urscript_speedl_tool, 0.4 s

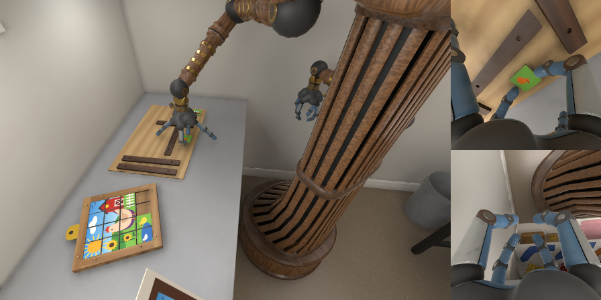R 478 762 1077, 0 100 0, -83 0 -55, 50, tips 0 -35 178, 35 0 179, 0 35 179, -35 0 179. L -188 766 866, 0 100 0, 10 0 100, 51, tips 0 35 166, 146 0 157, 0 -36 166, -146 0 157. Base. Camera 785, 1 70 71, 100 -2 0

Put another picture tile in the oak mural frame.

speedl(in_tool([0.000, 0.000, 0.000, 0.00, 0.00, 0.00]), a=5) # right
rq_move(191) # right
set_thumb([0.000, 0.000, 0.000]) # right
set_index([0.000, 0.000, 0.000]) # right
set_middle([0.000, 0.000, 0.000]) # right
set_ring([0.000, 0.000, 0.000]) # right
speedl(in_tool([0.000, 0.001, 0.011, 0.00, 0.00, 0.00]), a=5) # left
rq_move(197) # left
set_thumb([0.000, 0.003, 0.004]) # left
set_index([0.000, 0.000, 0.000]) # left
set_middle([0.000, 0.011, -0.004]) # left
set_ring([0.000, 0.000, 0.000]) # left
set_base([0.000, 0.000, 0.000])
